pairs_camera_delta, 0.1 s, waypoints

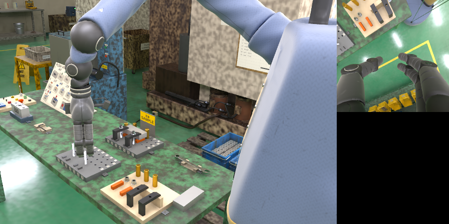R -266 113 1033, -2 93 38, 22 37 -90, 38, tips 0 -37 177, 15 23 178, -15 23 178. Base. Camera 825, 4 -92 -38

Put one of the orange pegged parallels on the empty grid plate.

position x=+18 y=+37 z=+69 rotation rx=+0.6 ry=-5.1 rz=-1.9 grip=-13 thumb thumb_x=+0 thumb_y=+7 thumb_z=-1 index index_x=+0 index_y=-4 index_z=-1 middle middle_x=+0 middle_y=-4 middle_z=-1 | base forward=+0 left=+0 turn_left=+0.0
